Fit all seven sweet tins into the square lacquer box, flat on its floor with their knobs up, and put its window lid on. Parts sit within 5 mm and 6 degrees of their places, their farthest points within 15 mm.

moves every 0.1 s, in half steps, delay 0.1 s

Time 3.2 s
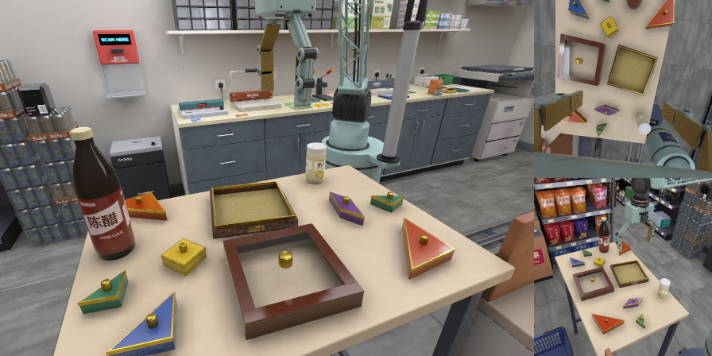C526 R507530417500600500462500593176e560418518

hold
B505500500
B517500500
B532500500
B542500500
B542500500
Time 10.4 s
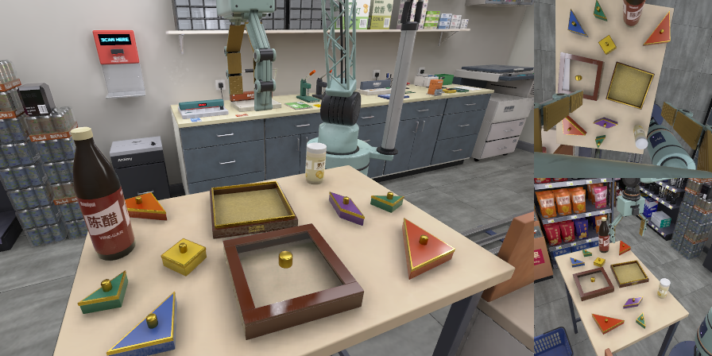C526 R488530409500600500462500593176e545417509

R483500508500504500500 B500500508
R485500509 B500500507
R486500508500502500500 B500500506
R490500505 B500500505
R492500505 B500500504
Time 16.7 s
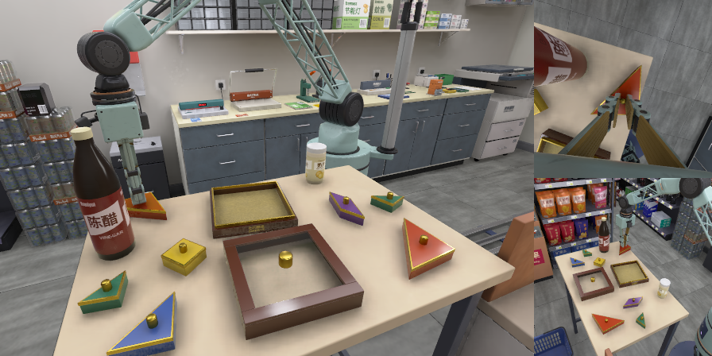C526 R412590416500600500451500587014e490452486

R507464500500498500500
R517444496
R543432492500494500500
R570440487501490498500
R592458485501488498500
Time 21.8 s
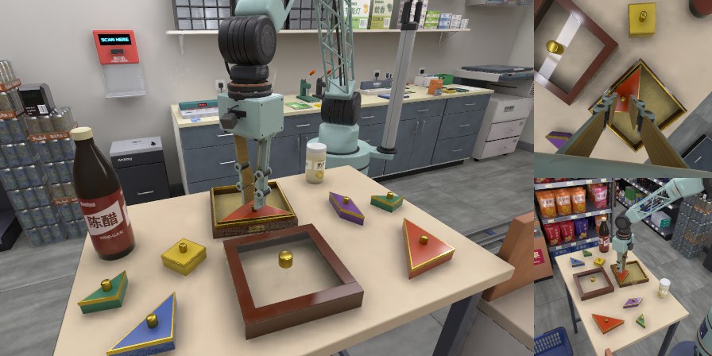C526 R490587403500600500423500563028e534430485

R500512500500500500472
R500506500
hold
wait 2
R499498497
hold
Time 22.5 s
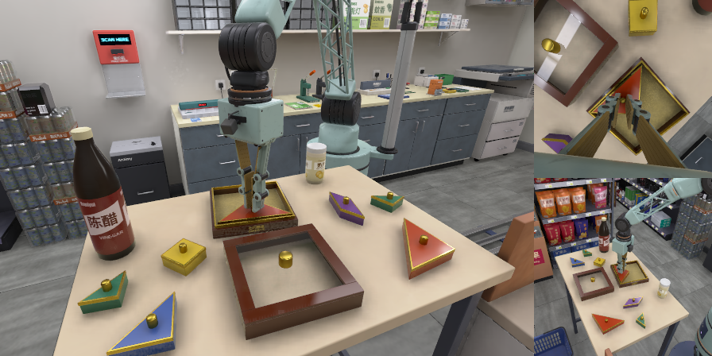C526 R490588403500600500423500563014e534431485

R499498497500498500500
R499500497
R501502498500498500500
hold
R500500500
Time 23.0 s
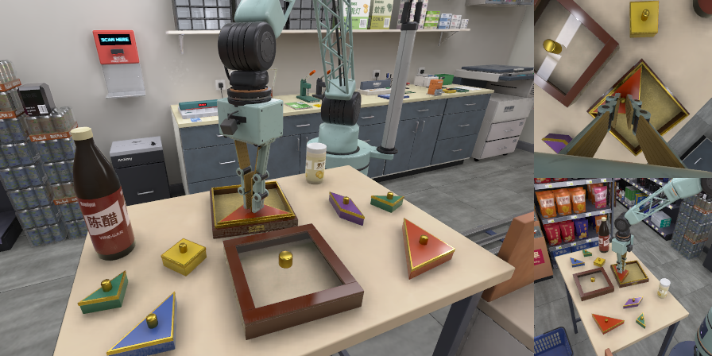C526 R490588402500600500422500562014e534431484

hold
hold
R500498500500500500511
hold
R500498500
hold
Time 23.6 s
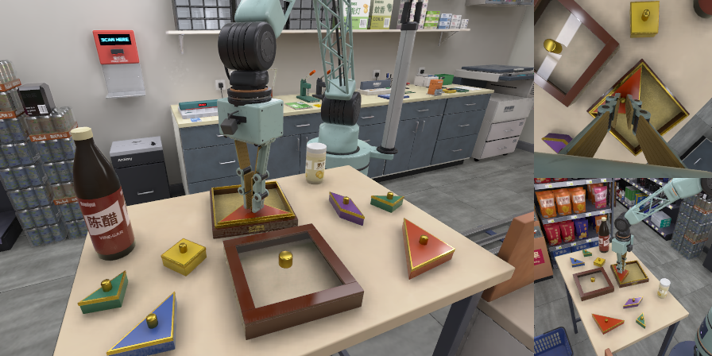C526 R490588402500600500422500562023e534431484

R500496500
R500490500
R500470500
R504448498500500500517
R514432497
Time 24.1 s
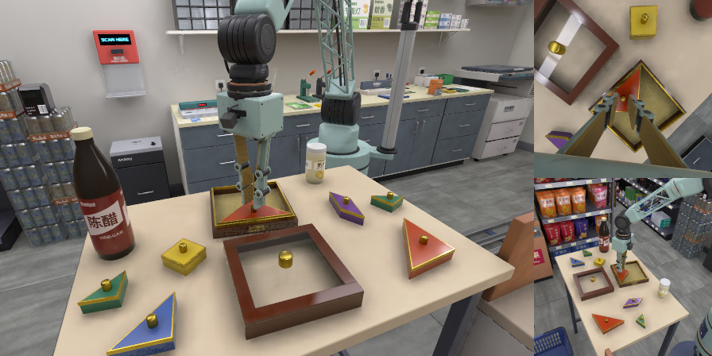C526 R490582402500600500422500562034e535429487

R527432491500498500500
R549454486
R568482479501496498500
R585498474501496498500
R596500471501496498500
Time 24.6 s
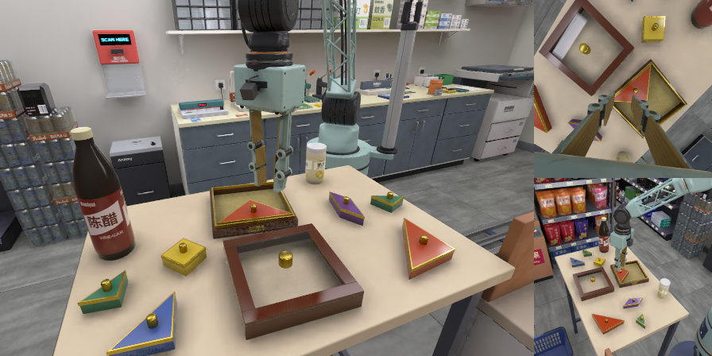C526 R504571398500600500420500560042e544425490

R605500469500496500500
R603500468499496497500
R602500470499494497500
R602500470
R605502469499496497500
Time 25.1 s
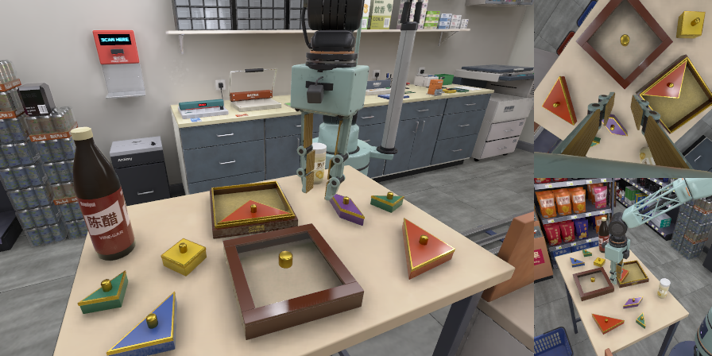C526 R532571389498600500418498557042e557425487

R602502470498494496500
R602500470499494494500
R602500470500496496500
R603504468499496497500
R602508470498496496500
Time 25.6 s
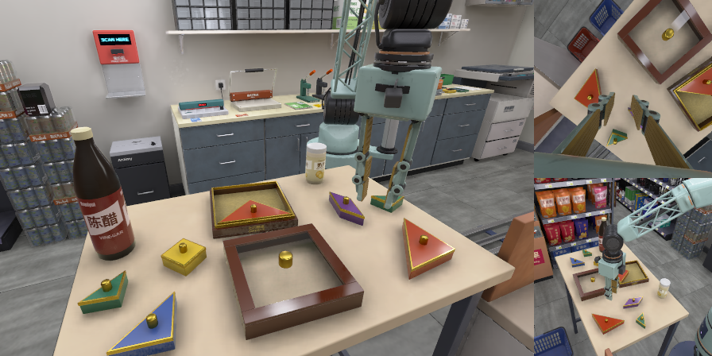C526 R560572380498600501415498553042e569427481

R595516473498496496500
R585530474499496497500
R562544480500496496500
R535546489
R512536496
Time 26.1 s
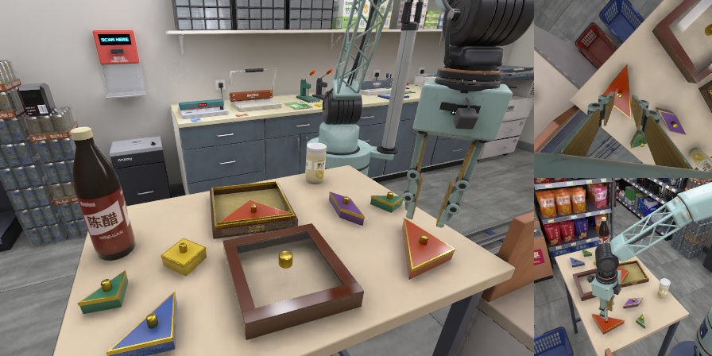C526 R580580375499600501414498551042e578432473

R503524499
R497512501
R498506499
R500502500498500499500
R500500500
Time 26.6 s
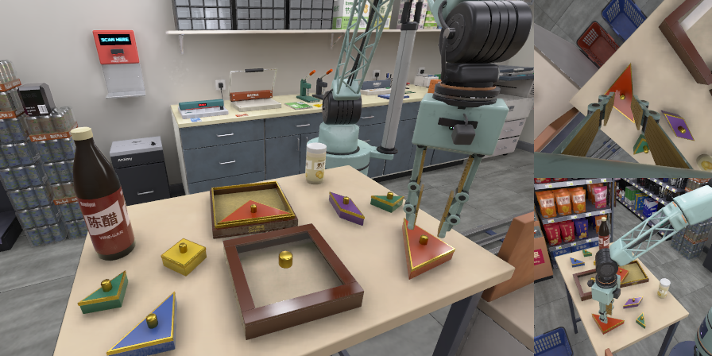C526 R580583374500600500414500551042e577433472

hold
hold
R500510500500500500486
R500518500
R501526498
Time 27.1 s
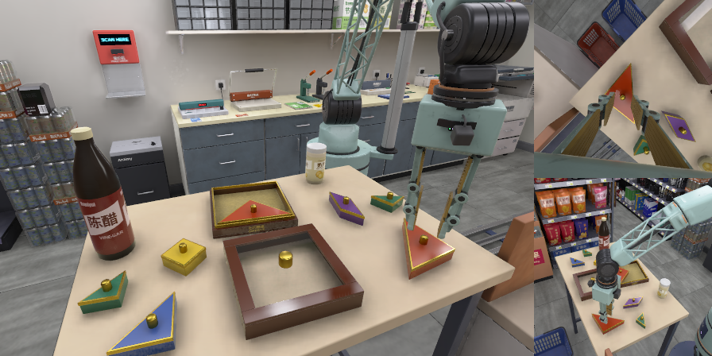C526 R580585374500600500414500551038e577433471

R500528500
R500522500
R500514500500500500472
hold
R500504500
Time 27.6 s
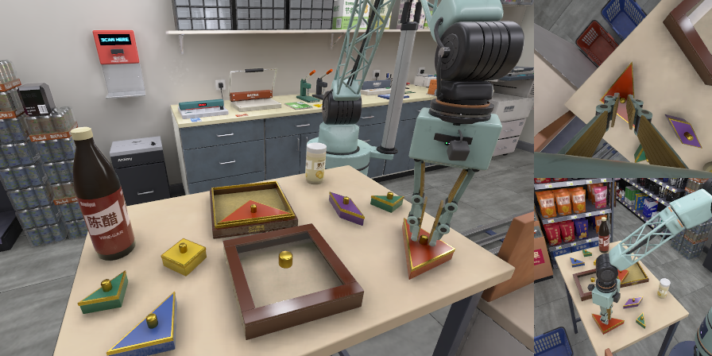C526 R580590374500600500414500551014e577435469

hold
hold
R500498500
R500490500
R496466502500504500500
R488444507500510500500
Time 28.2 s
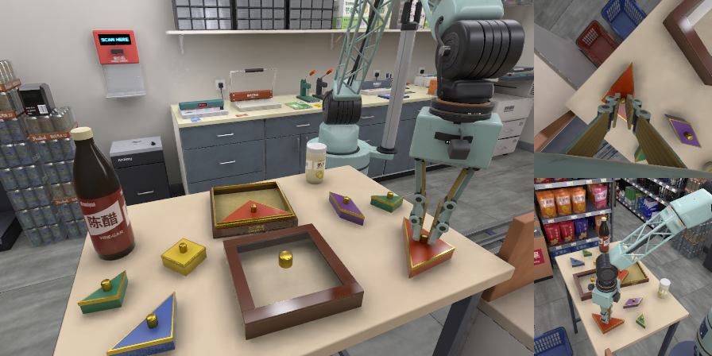C526 R580587374500600500414500552014e577434470

R477438514500520500500
R467450519500530500500
R462464523502536501500
R459476524502538501500
R460484522502538501500
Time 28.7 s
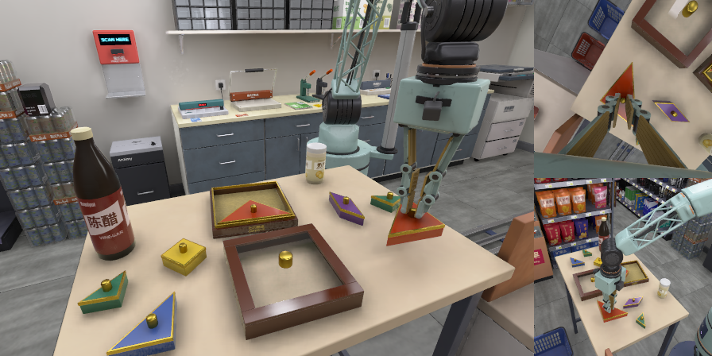C526 R571575380500600499432501573014e573427480

R459488524502538501500
R457492523502538501500
R459494524502538501500
R459498524502538501500
R459500524502538501500
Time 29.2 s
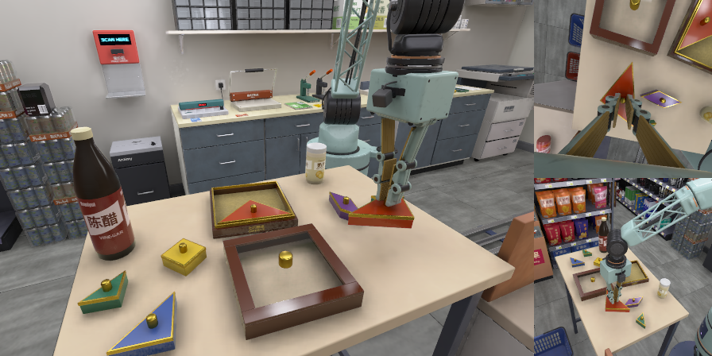C526 R560573386501600500463501593014e568425485

R459500524502538501500
R459498524502538501500
R459498524502538501500
R457500523501538503500
R459500524501538503500
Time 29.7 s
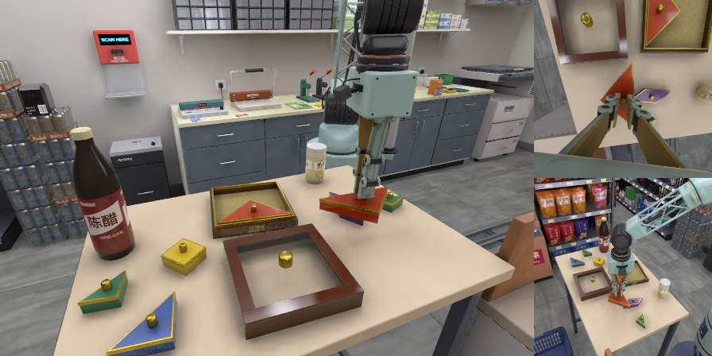C526 R549573393501600500499500600014e564423490

R459500524502538501500
R459500524502538501500
R459500524502538501500
R461498525502538501500
R459498524501538503500
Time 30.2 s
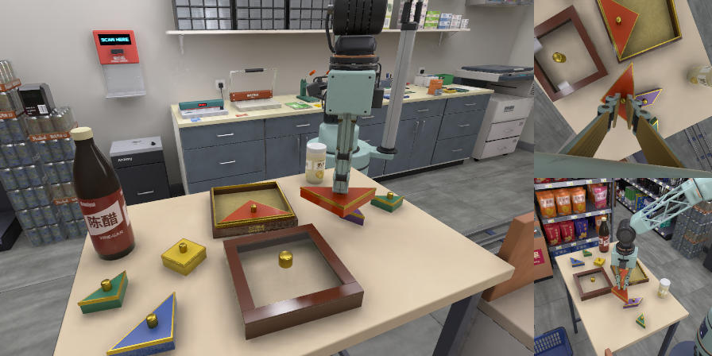C526 R538573399501600500535500594014e559421494

R459500524501538503500
R459500524502538501500
R459500524502538501500
R459500524502538501500
R460500522501538503500
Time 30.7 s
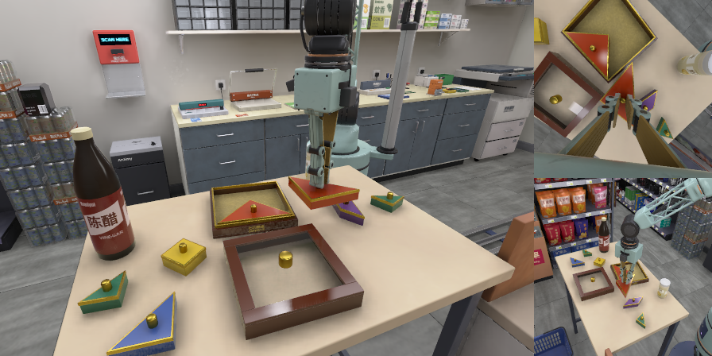C526 R527573406501600500566499575014e555420498

R460500522501538503500
R459500524501538503500
R459500524500538500500
R459500524500538500500
R459502524502538501500
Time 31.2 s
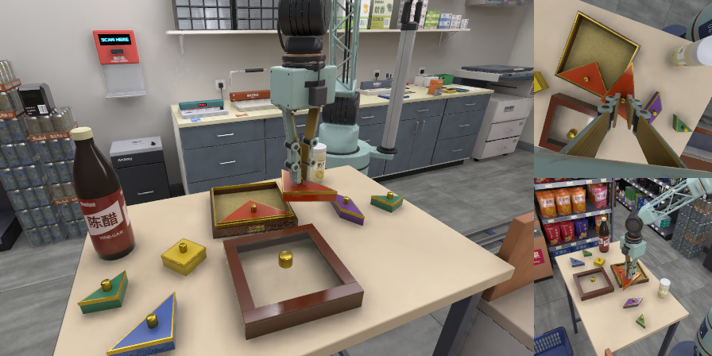C526 R516573412501600499588499547014e550419501

R459504524502538501500
R459504524501538503500
R459506524501536503500
R462510523501534503500
R468516517502530501500
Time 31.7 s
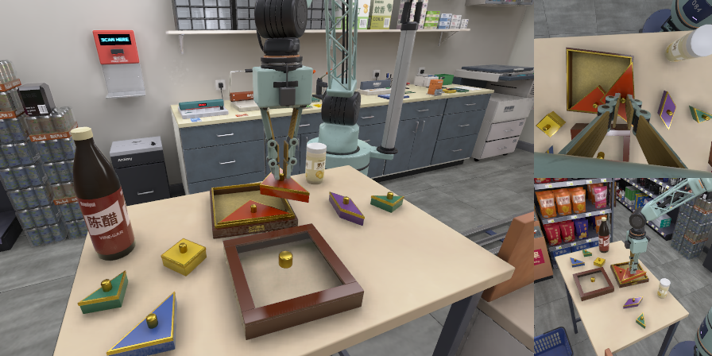C526 R505575419501600499599499513014e546419504

R475516513502524501500
R485518509502514501500
R494518506501506503500
R499514502
R500506500
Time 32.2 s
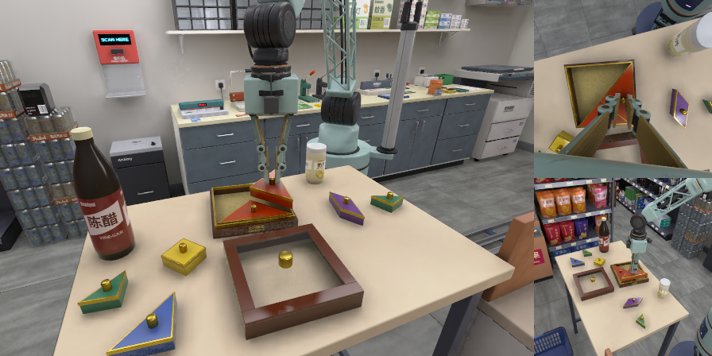C526 R501580421500600500600500500014e543420502

R500502500500500500500
hold
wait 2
R500502500
R498506499500502500500
R499510497
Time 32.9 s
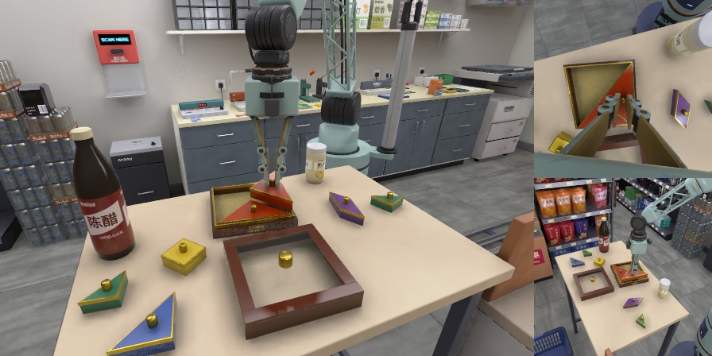C526 R501580421500600500600500500014e543420501

R501512498
R502516501
R502520501
R502522497
R502520497
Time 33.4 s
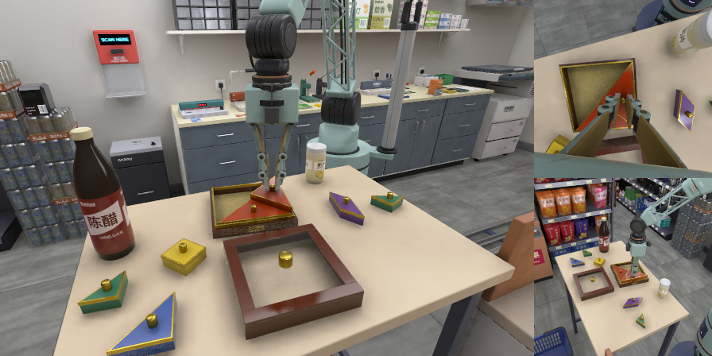C526 R501585421500600500600500500014e542422498

R503516499
R502512501
hold
R500502500
hold
